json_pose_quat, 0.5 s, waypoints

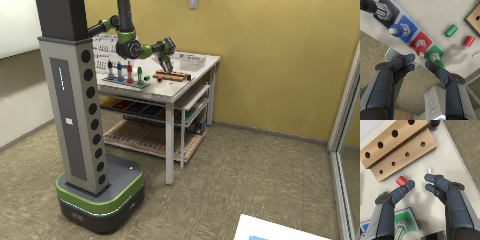R 529 -204 858, 35 0 -94, -32 -94 -12, 20, tips 0 -19 146, 12 18 147, -12 18 147. L 398 20 952, 0 0 -100, 57 -82 0, 20, tips 0 19 145, 12 -18 147, -12 -18 147. Base. Camera -1124 -1146 1437, 80 40 -45, 46 -89 2
{"right": {"position": [0.529, -0.204, 0.858], "rotation": [0.031, -0.969, 0.171, -0.176], "gripper": 0.020, "thumb": [0.000, -0.019, 0.146], "index": [0.012, 0.018, 0.147], "middle": [-0.012, 0.018, 0.147]}, "left": {"position": [0.398, 0.020, 0.952], "rotation": [0.000, 0.955, 0.298, 0.001], "gripper": 0.020, "thumb": [0.000, 0.019, 0.145], "index": [0.012, -0.018, 0.147], "middle": [-0.012, -0.018, 0.147]}, "base": [0.000, 0.000, 0.000]}

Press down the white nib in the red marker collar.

{"right": {"position": [0.543, -0.232, 0.818], "rotation": [-0.001, -0.993, 0.115, -0.003], "thumb": [0.000, -0.020, 0.145]}, "left": {"rotation": [0.000, 0.954, 0.299, 0.000], "thumb": [0.000, 0.019, 0.146]}}
